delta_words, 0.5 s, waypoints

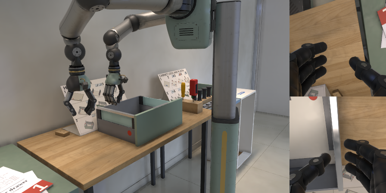R -163 318 1214, -3 100 -3, -65 -4 -76, 22, tips 0 -20 145, 23 19 146, 0 19 147, -23 19 146. L -265 281 934, 0 100 1, -89 0 -46, 36, tips 0 28 145, 23 -26 146, 0 -26 146, -23 -26 146. Base. Camera 521, -1 24 97, 100 4 0

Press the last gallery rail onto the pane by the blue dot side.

R right 3 up 1 away 2 tipaway 0 open 1t500500500i500500500m500500500r500499500 L right 3 up 2 away 2 tipaway 0 open 1t500500500i500500500m500500500r500500500 B445476401
